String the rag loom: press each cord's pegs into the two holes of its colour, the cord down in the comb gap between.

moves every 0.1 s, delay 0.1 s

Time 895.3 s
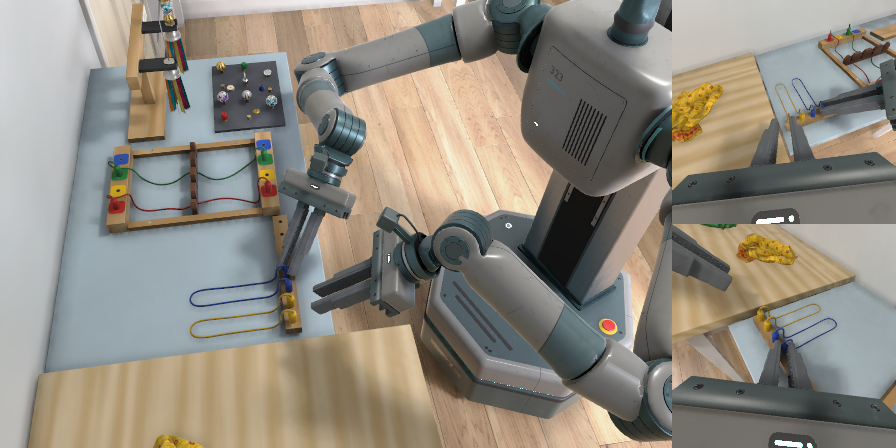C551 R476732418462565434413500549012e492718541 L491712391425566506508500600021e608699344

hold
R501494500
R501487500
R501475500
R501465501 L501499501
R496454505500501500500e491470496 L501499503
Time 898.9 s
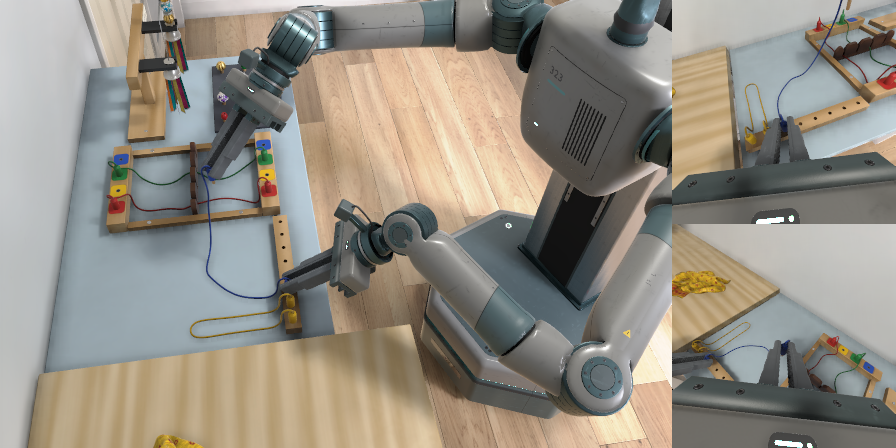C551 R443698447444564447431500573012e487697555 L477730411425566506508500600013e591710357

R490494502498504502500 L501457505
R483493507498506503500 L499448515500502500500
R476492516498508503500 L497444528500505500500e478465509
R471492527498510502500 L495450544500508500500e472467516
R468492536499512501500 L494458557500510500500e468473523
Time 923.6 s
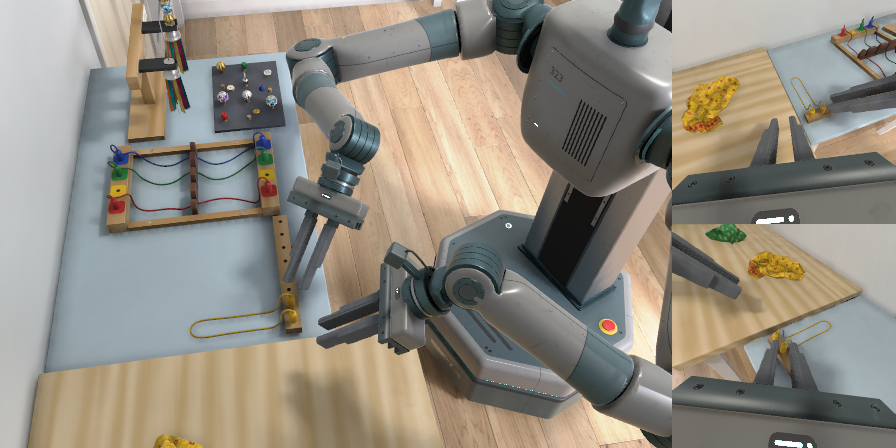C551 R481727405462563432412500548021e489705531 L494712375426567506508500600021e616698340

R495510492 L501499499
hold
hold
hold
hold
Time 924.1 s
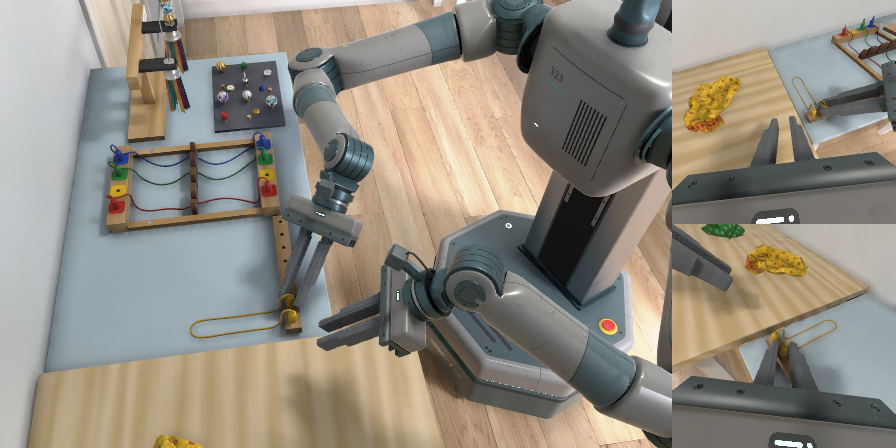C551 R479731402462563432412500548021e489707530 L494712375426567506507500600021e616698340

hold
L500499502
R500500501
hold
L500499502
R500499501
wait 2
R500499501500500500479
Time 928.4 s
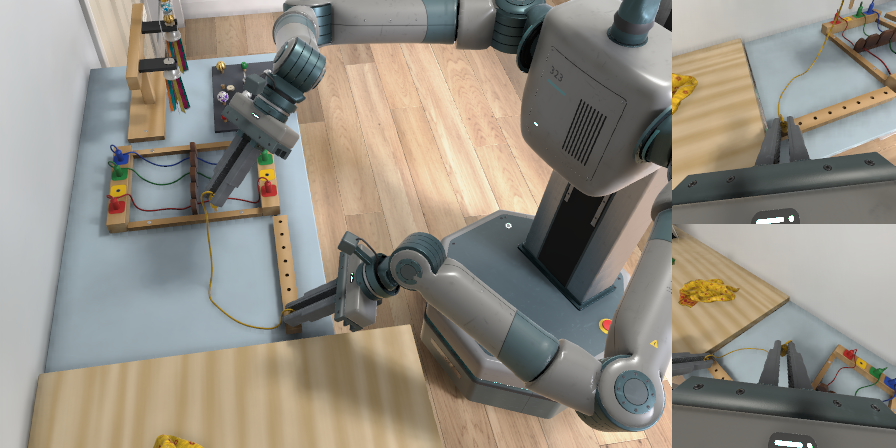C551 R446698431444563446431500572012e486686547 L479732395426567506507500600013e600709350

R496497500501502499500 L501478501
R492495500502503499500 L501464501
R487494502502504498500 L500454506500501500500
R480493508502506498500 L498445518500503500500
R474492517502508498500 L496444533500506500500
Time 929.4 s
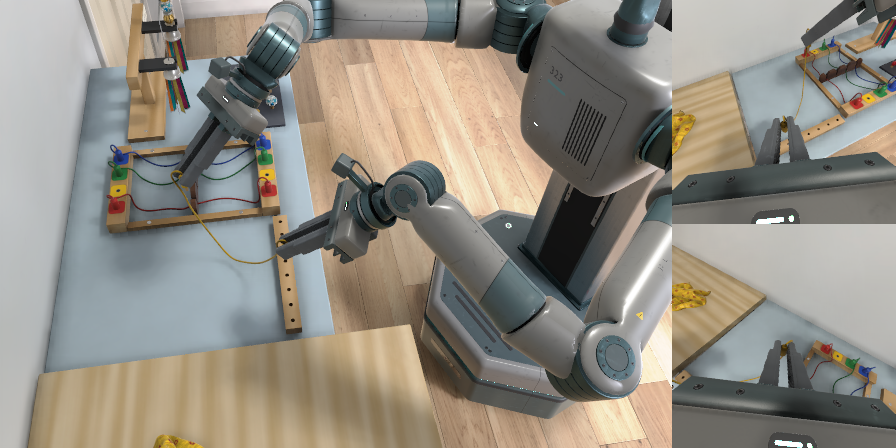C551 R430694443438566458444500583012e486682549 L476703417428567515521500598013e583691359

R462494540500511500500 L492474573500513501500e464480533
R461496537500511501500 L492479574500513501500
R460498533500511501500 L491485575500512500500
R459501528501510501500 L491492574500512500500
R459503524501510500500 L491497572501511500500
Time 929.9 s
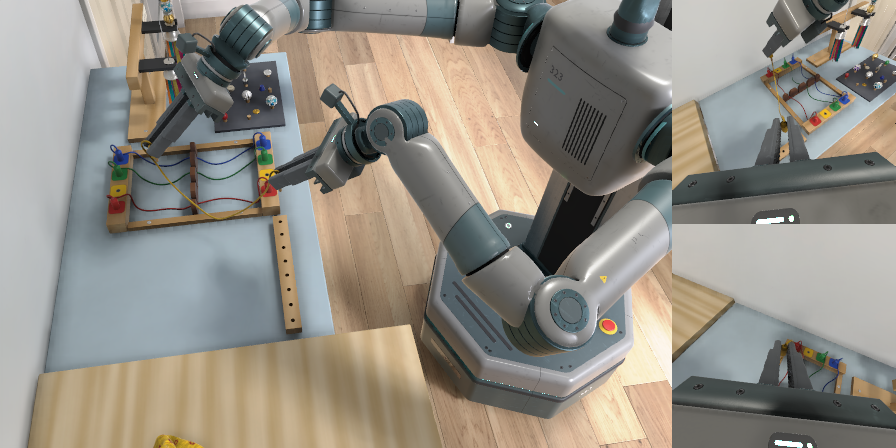C551 R414693459432566468458500591012e486681554 L472694447431567528538500593013e569684373

R462504519500508500500 L492502566501510501500
R464507516500508501500 L494506560501509501500
R464511513500506501500 L498511552500508501500
R465517509500505501500 L504517543500506500500
R467523505 L511523530500504500500
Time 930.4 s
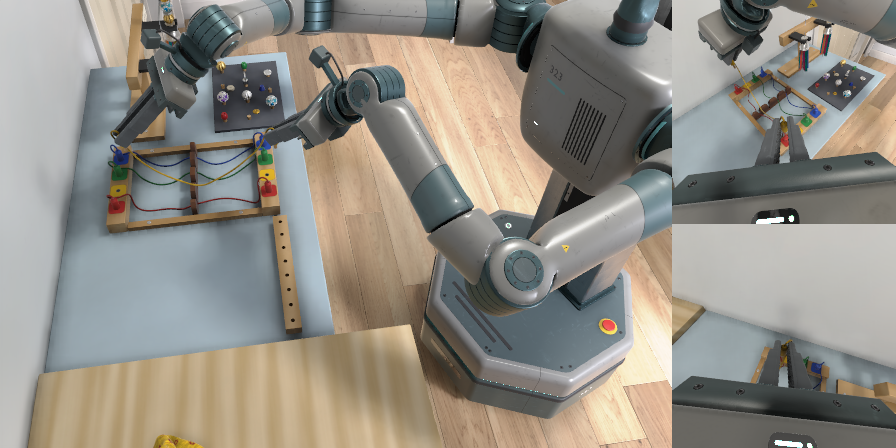C551 R398696466429566476468500595012e486681551 L469696472435567537549500587013e560686387

R471528502500502501500 L515529519
R476533500 L516534510
R483538499 L512539506
R491541499 L504541503
R498539501 L493540502
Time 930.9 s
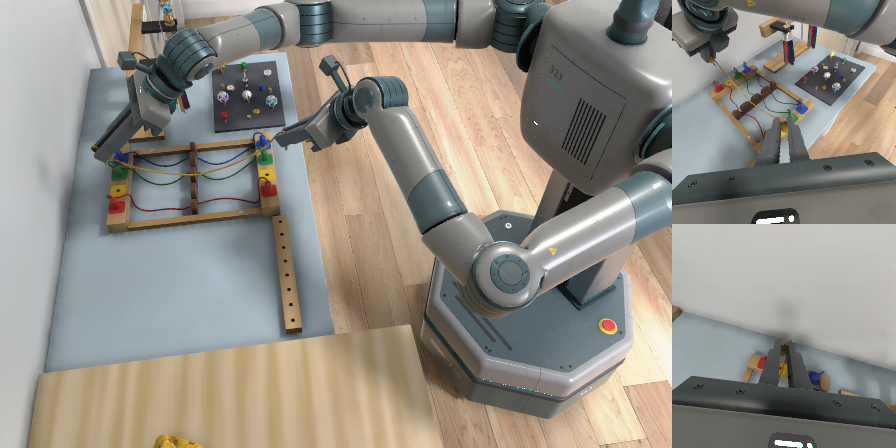C551 R387709467429566477470500595012e486688547 L474709479436567538552500586013e561695387

R504533502 L481534503
R507525503 L473525505
R508516503 L471517505
R507510502 L476509505
R505504501500500499500 L486504502
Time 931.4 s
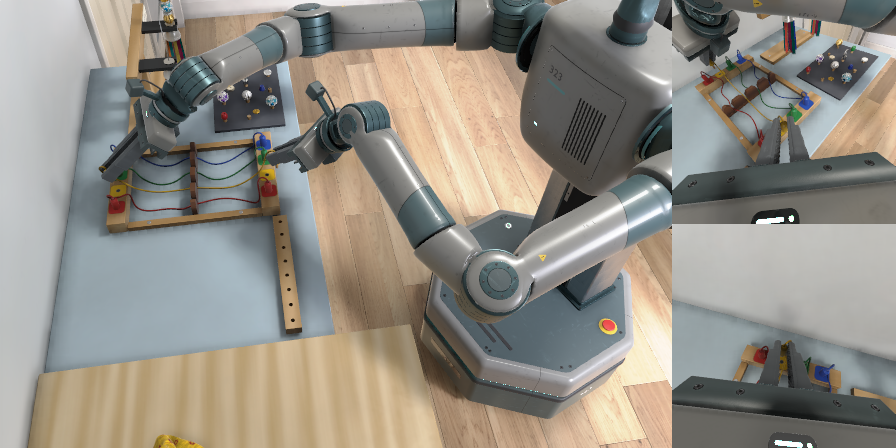C551 R388721468428566477470500595012e486694550 L465721481437567539552500586013e559701392

hold
hold
hold
L501499500
hold
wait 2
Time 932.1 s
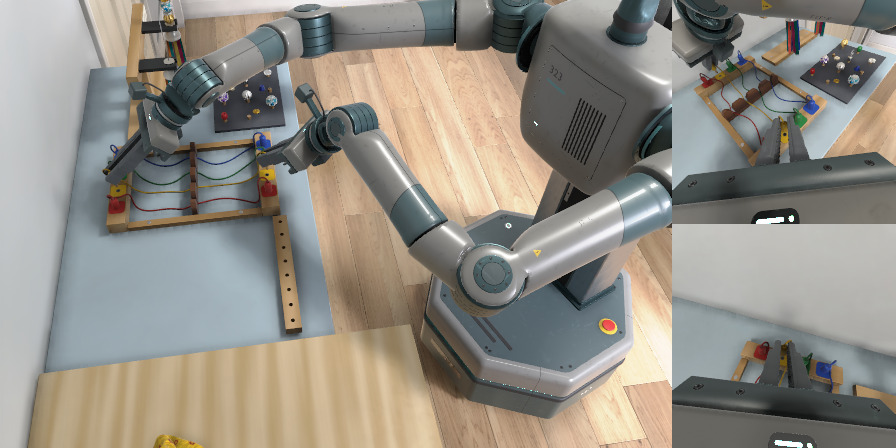C551 R388722468429567477470500595012e486694550 L463722481436567539552500586013e558701393

hold
R502498499 L502498499
L502498498
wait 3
R501501501499500503500 L500502499
R501504502499500505500 L500505498
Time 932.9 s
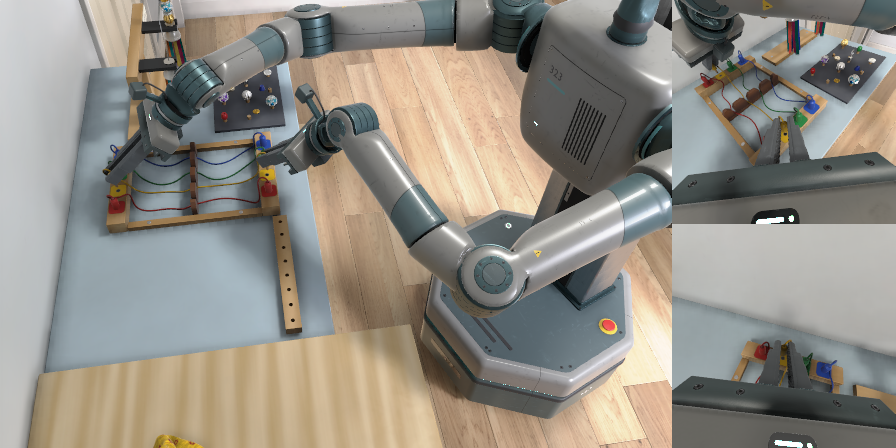C551 R388722468428565477470500595012e486694550 L463722481436567539552500586013e559701393

R501506502 L500507497
R501506501 L500506498
R501504499 L500505499
R501503500 L501504500
R501503500 L501504500
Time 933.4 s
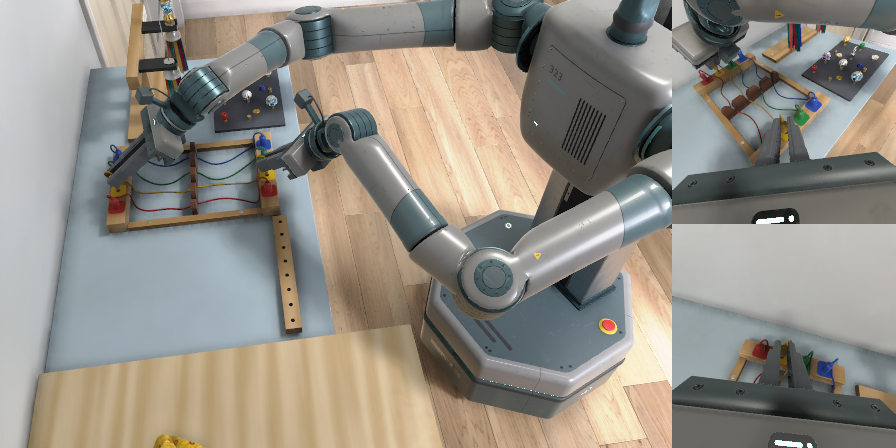C551 R388725468426563477470500595012e487696552 L462725480436567539552500586013e559703393

R502505500 L502505500
R502506500 L502506500
R502508500 L502507500
L501507499500500500500
hold
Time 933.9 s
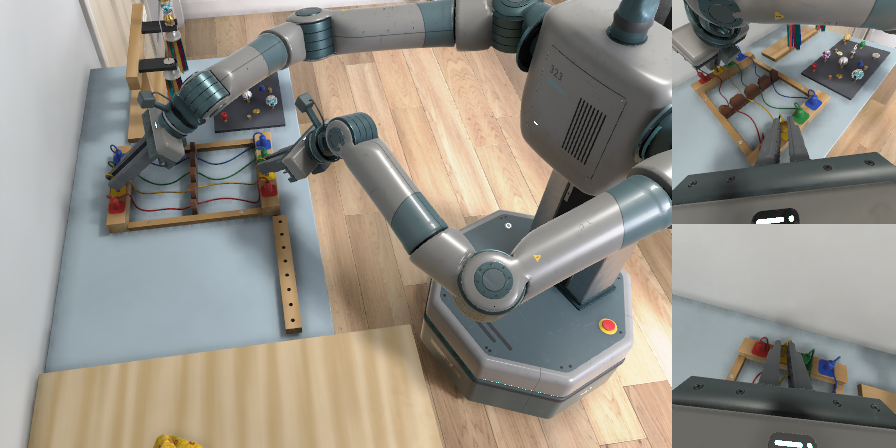C551 R388727468425562477470500595012e487698553 L462727481436566539552500586013e560705393

hold
R501503500500500499500
hold
hold
R501508500 L502507498
R502514500 L502513498
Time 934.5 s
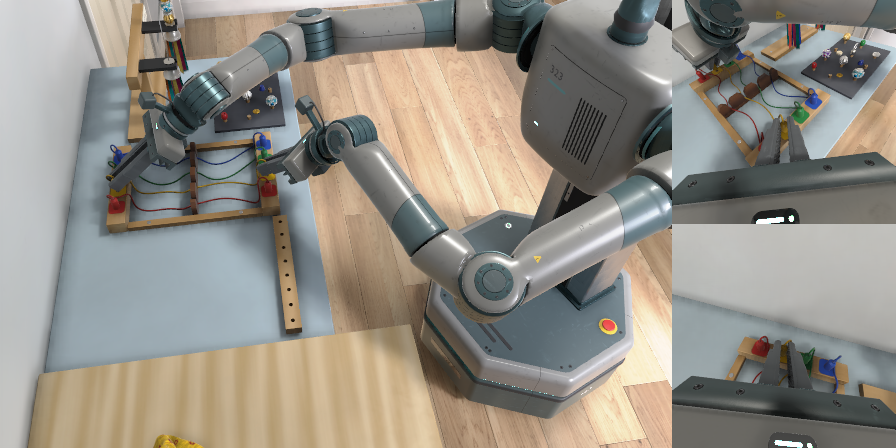C551 R388727468426563476470500595012e487698553 L462728481436566539552500585013e560705393

R502520500 L502520498
R503524501 L503524497
R502524501 L502522497
hold
hold
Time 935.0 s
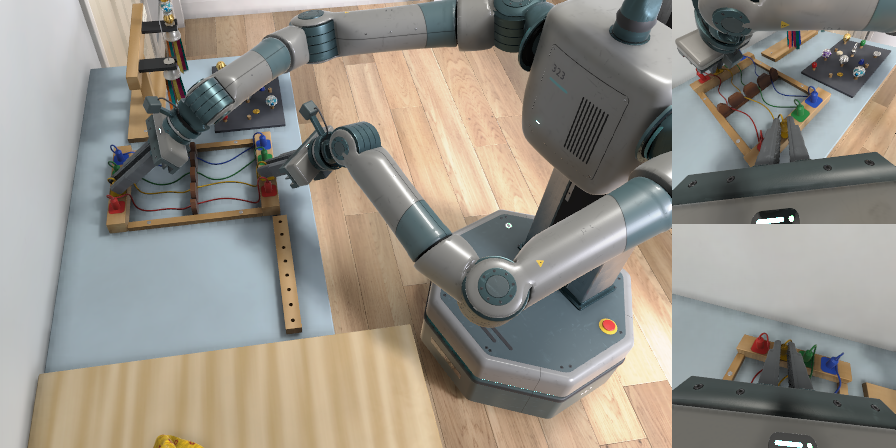C551 R389730468424560476470500595012e488701554 L463730480434563540552500585013e561709392

R502516501 L502517498
R501506500 L501507498
R500497499 L500497499
R500494499 L500495499
L501494499
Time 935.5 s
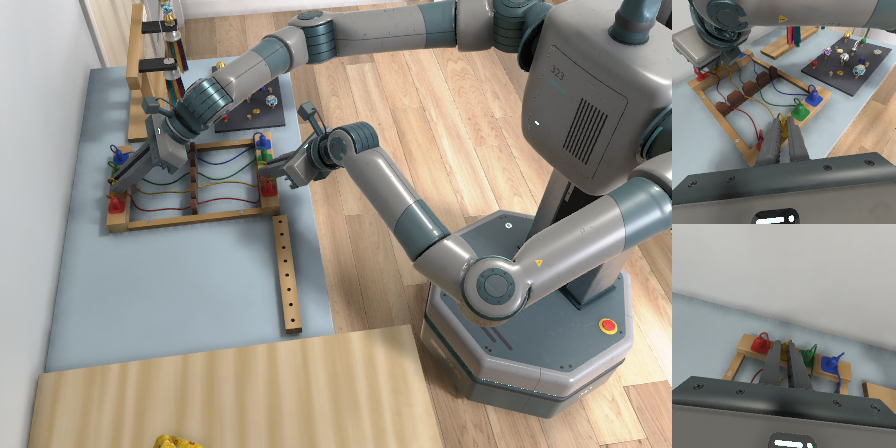C551 R388730468426563477470500595012e487699553 L462730480436566539552499585013e560707393

hold
hold
L502498500
hold
hold
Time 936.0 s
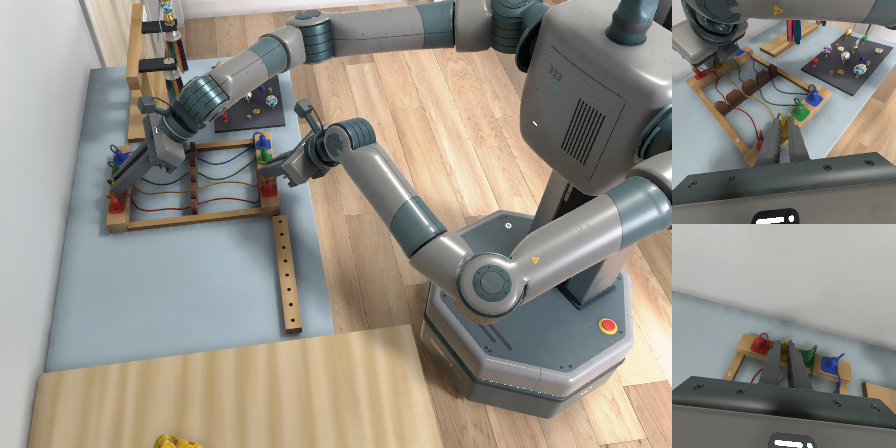C551 R388730468427564477470500595012e487699552 L462730481437567539552499586013e560706393

hold
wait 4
R501494499499500501510 L502498500500500500510
R501494499499500501509 L502498500500500500508
hold
R502500500500500501500
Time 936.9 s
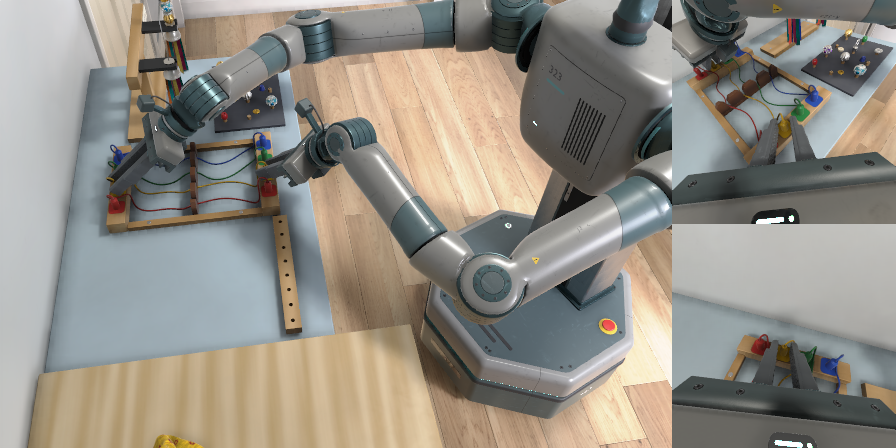C551 R388728468426563476470500595021e487698552 L463730481436567539552500586021e560706393

hold
R504495501 L503494498
R508488502 L506485495
R514476505 L512472491500500501500
R522464507 L519461489
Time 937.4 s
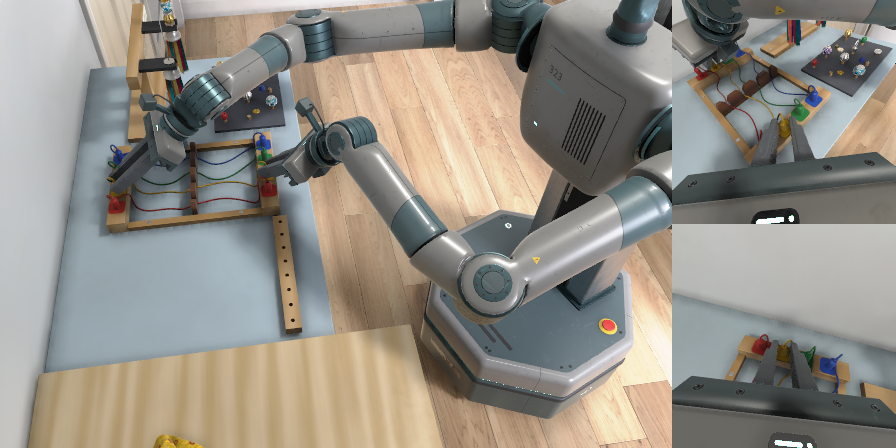C551 R389727469426563476470500595021e487698554 L463728480436567539552500586021e560704391

R528452509 L525450486
R534443511 L530441483
R536440511 L532439482
R537440512 L532439481
R532449510 L528448484
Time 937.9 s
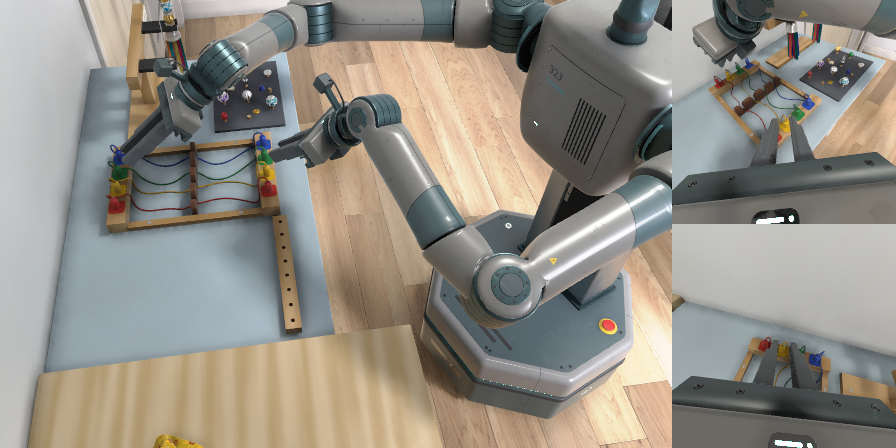C551 R401707472426563476470500595021e487690561 L473707474436566539552500586021e563692383

R525460508 L522459487
R517474505 L515474492
L508486496
L504494498
hold
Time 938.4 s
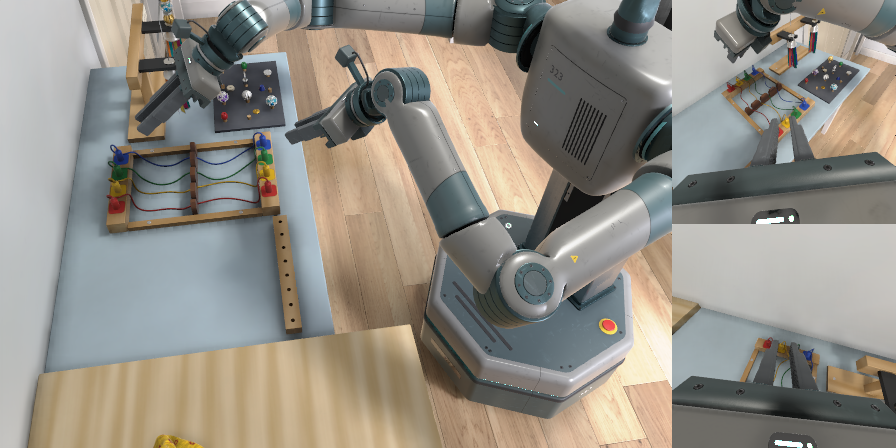C551 R409695475426563476470500595021e488685564 L480694469436566539552500586021e564686379

hold
hold
L499503505
L495509510
L489519519501500501500
L484527525
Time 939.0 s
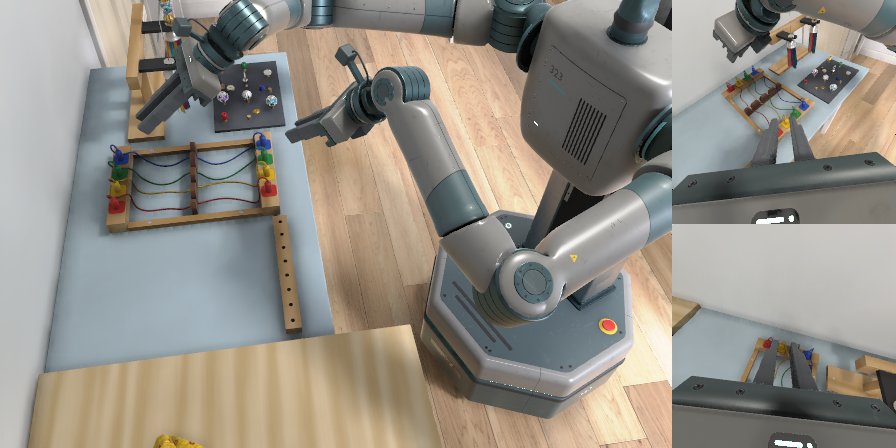C551 R409695475426563477470500595021e488685564 L479695471436566539552500585021e563687381

L481533530501500502500
L479536533
L478538532
L479540529
L480541523
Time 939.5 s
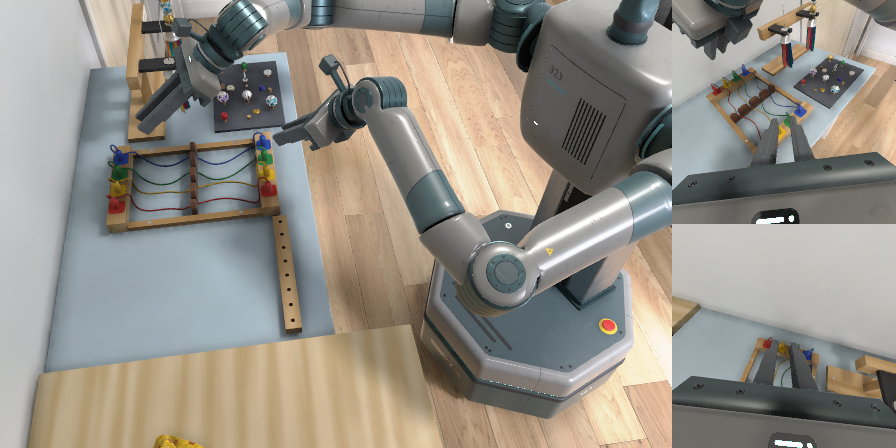C551 R409695475426563477470500595021e488685564 L471709483435565539552500585021e558696392

L481541517501500501500
L484536512
L486530510
L489523508500500501500
L490518506
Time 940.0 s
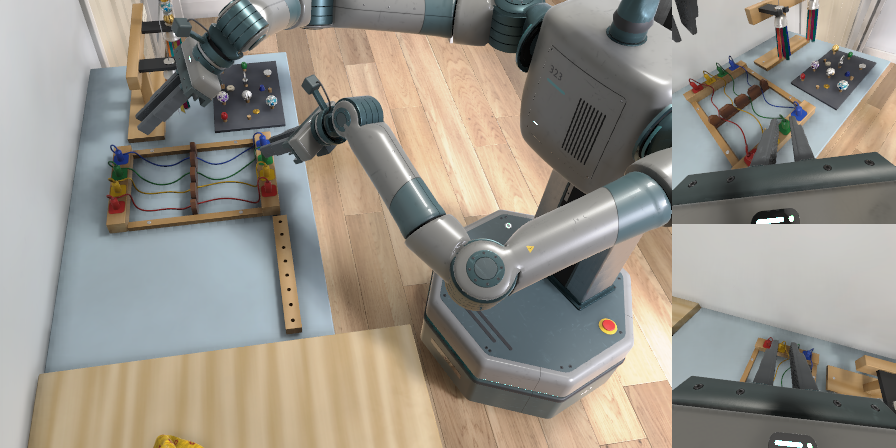C551 R409695475426563477470500595021e488685564 L463725490435565540552499585021e557705399

L494511504
hold
hold
L501499500
hold
hold
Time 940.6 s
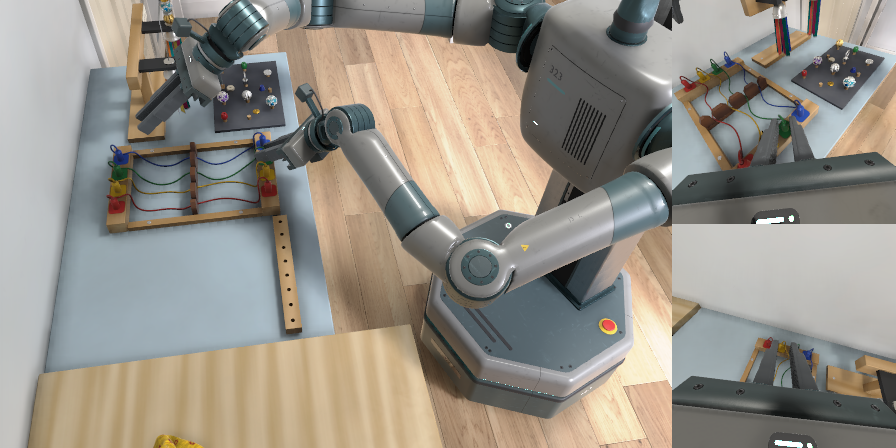C551 R409695475426563476470500595021e488685564 L461729491435564540552500585021e557707401

L501499500500500500479
hold
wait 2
L502501499
L502505499
L502510499
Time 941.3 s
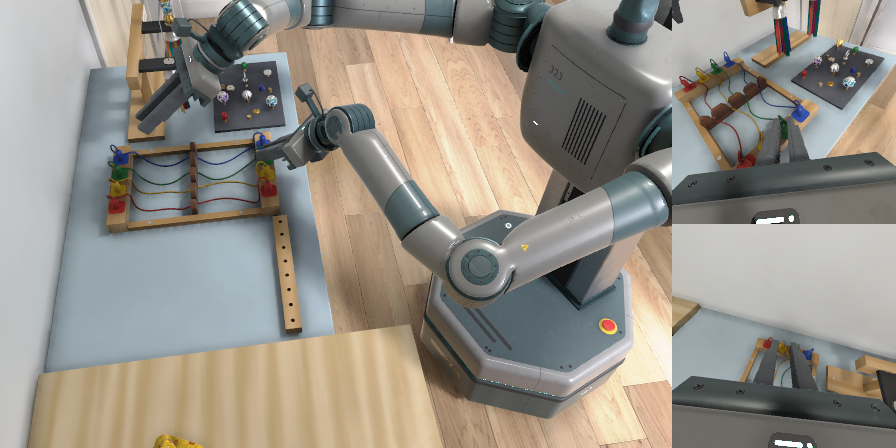C551 R409695475426563476470500595021e488685564 L461729492434564540552500585012e557707400

L502514499
L502516499
L502516499
L502511499
L501503500
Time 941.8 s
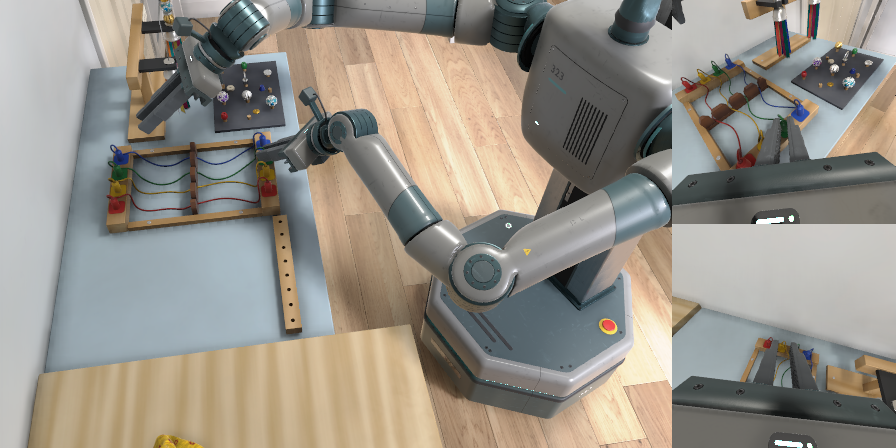C551 R409694475426563476470500595021e488685564 L461729491433562541552500585013e558709400

L501497500
hold
hold
hold
hold
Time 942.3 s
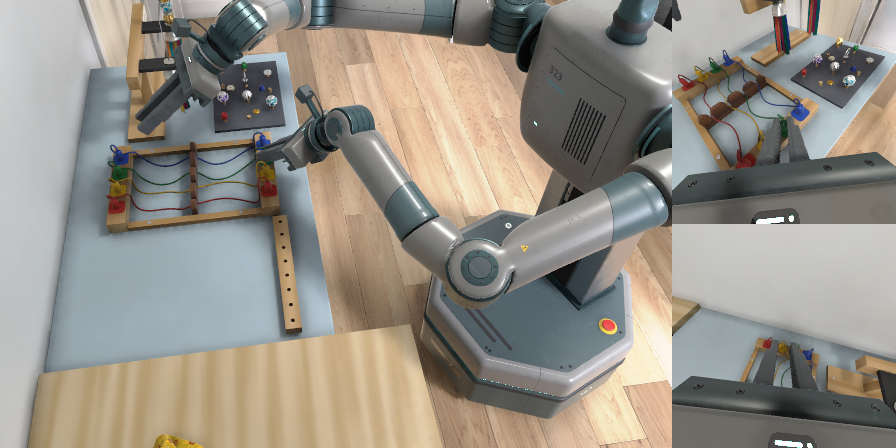C551 R409695475426563476470500595021e488685563 L461730491435565540552500585012e557707401

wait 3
L501496500
L501495500
hold
hold
L501495500500500502510
L501495499501500502509
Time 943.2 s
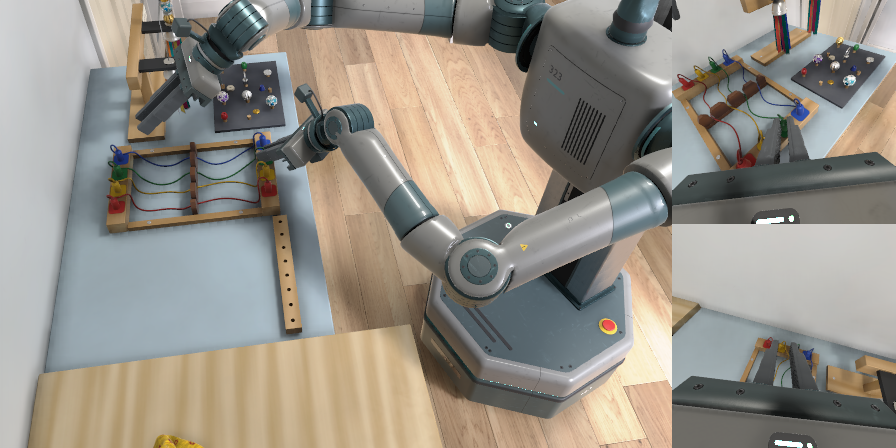C551 R409695475426563476470500595021e488685564 L461729492435565540552500585012e556707401

hold
hold
L503497499500500500500
L507489497
L513477493
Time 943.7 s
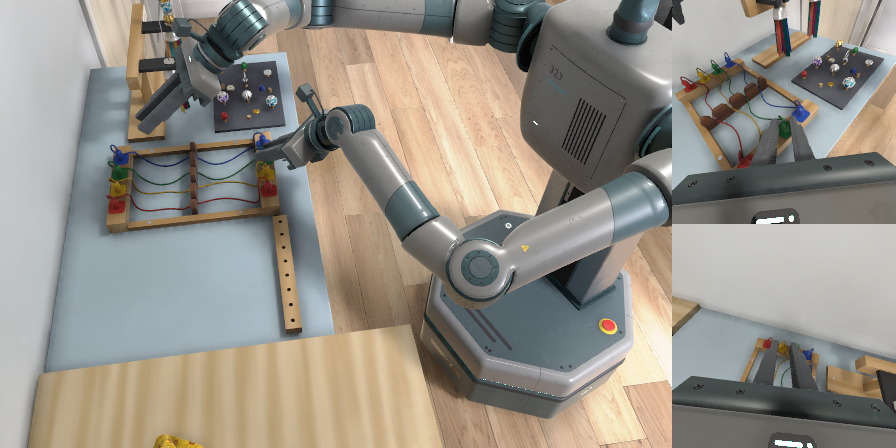C551 R409695475426563477470500595021e488685564 L461728491435564540552500585021e557706400

L519465489e502479484
L525454485
L530445483
L533441481
L533440482
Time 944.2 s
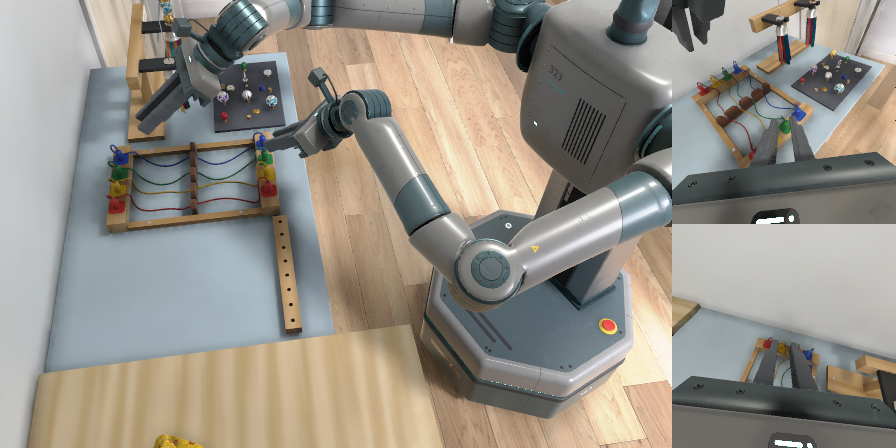C551 R409695475426563476470500595021e488685564 L469712486434564540552500585021e558696392

L530447483
L523459487
L516473491
L509485496
hold
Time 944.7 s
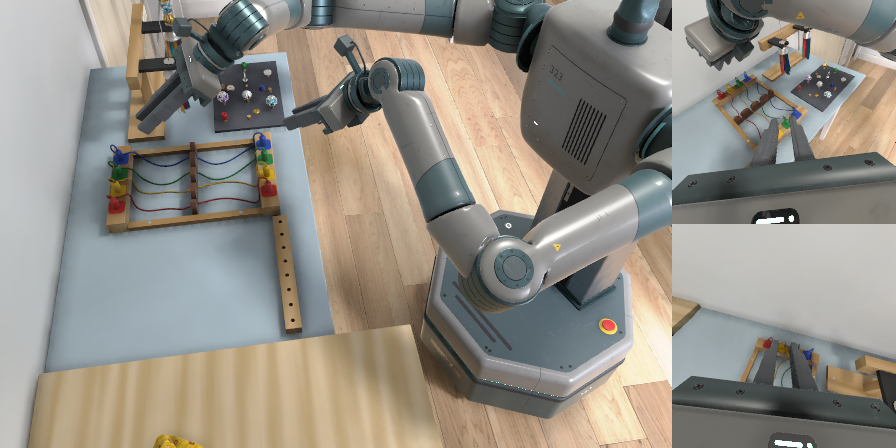C551 R409695475426563476470500595021e488685564 L479695481434564540552500585021e560687386

hold
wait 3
L501500499
hold
hold
hold
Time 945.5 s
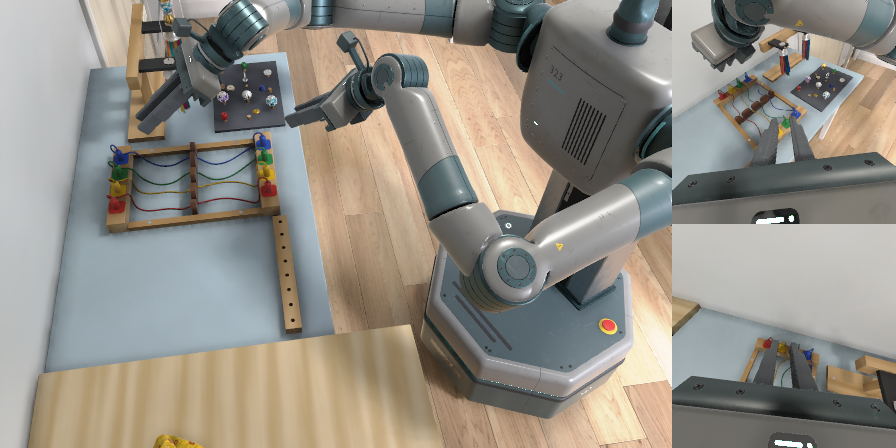C551 R409695475426563476470500595021e488685564 L479694480435564540552500585021e560686386

hold
hold
hold
hold
hold
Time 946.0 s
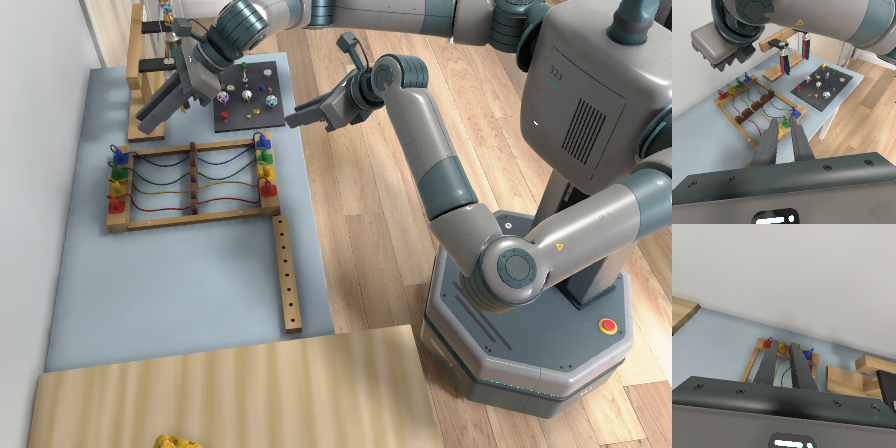C551 R409695475426563476470500595021e488685564 L479694480435564540552500585021e560687386

hold
hold
hold
hold
hold
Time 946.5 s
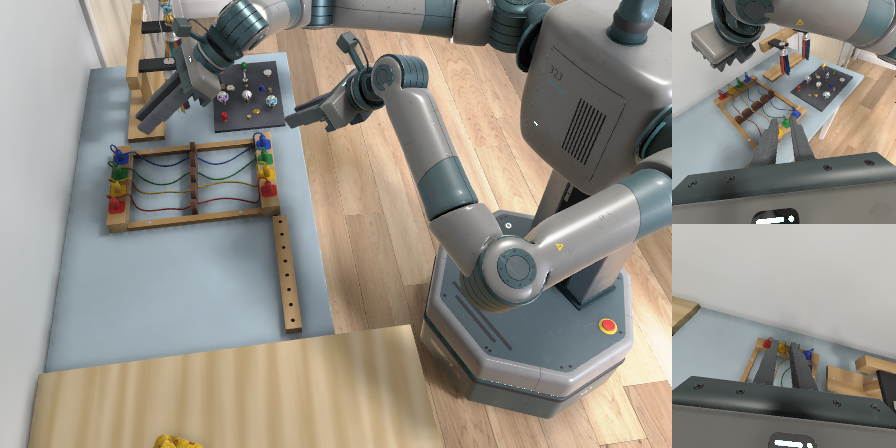C551 R409695475426563476470500595021e488685564 L479694480435564540552500585021e560687386

done
